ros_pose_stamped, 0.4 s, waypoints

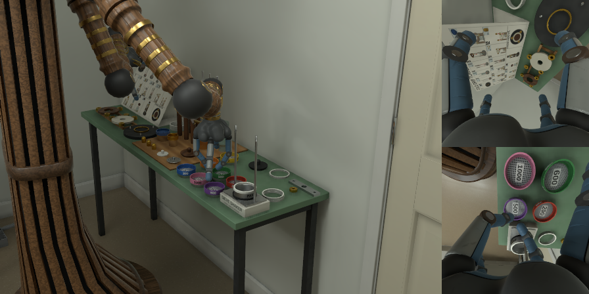R 465 -183 113, 1 -1 -100, 88 -47 2, 15, tips 0 -17 179, 146 0 158, 0 18 179, -146 0 158. L 396 581 246, 39 42 -82, -23 -82 -53, 195, tips 0 110 179, 110 0 179, 0 -110 179, -110 0 179. Base. Camera -257 -1940 951, 37 85 -37, 92 -39 0
right_pose: {position: {x: 0.4654, y: -0.1833, z: 0.1127}, orientation: {x: 0.857, y: 0.514, z: 0.002, w: 0.008}}
right_gripper: {position: 0.0154}
right_thumb: {thumb_x: 0.0000, thumb_y: -0.0173, thumb_z: 0.1790}
right_index: {index_x: 0.1457, index_y: 0.0000, index_z: 0.1576}
right_middle: {middle_x: -0.0003, middle_y: 0.0177, middle_z: 0.1788}
right_ring: {ring_x: -0.1458, ring_y: 0.0000, ring_z: 0.1575}
left_pose: {position: {x: 0.3956, y: 0.5812, z: 0.2461}, orientation: {x: -0.939, y: 0.165, z: -0.162, w: 0.253}}
left_gripper: {position: 0.1954}
left_thumb: {thumb_x: 0.0000, thumb_y: 0.1097, thumb_z: 0.1788}
left_index: {index_x: 0.1098, index_y: 0.0000, index_z: 0.1788}
left_middle: {middle_x: 0.0000, middle_y: -0.1098, middle_z: 0.1788}
left_ring: {ring_x: -0.1098, ring_y: 0.0000, ring_z: 0.1788}
base: {forward: 0.0000, left: 0.0000, turn_left: 0.000}

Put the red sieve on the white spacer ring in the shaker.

right_pose: {position: {x: 0.5259, y: -0.1529, z: 0.0924}, orientation: {x: 0.912, y: 0.411, z: 0.003, w: 0.001}}
right_gripper: {position: 0.0151}
right_thumb: {thumb_x: 0.0000, thumb_y: -0.0173, thumb_z: 0.1782}
right_index: {index_x: 0.1462, index_y: 0.0000, index_z: 0.1571}
right_middle: {middle_x: -0.0003, middle_y: 0.0179, middle_z: 0.1780}
right_ring: {ring_x: -0.1459, ring_y: 0.0000, ring_z: 0.1574}
left_pose: {position: {x: 0.3962, y: 0.5818, z: 0.2455}, orientation: {x: -0.939, y: 0.165, z: -0.162, w: 0.253}}
base: {forward: -0.0006, left: -0.0007, turn_left: 0.000}
